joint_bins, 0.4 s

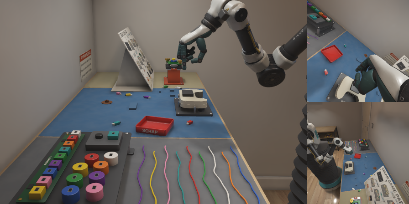R joints 19 32 131 25 -108 28, 444 -332 182, 0 0 -100, 98 -20 0, 2, tips 20 40 103, 16 68 129, 5 45 92, -10 39 78, -22 37 65. Torso joints 337. Base. Camera 723 631 372, -15 -94 -31, -99 15 0

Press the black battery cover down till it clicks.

128 128 128 128 128 128 255 127 103 131 132 142 124 128 162 140 127 173 148 124 175 149 128 128 128 128
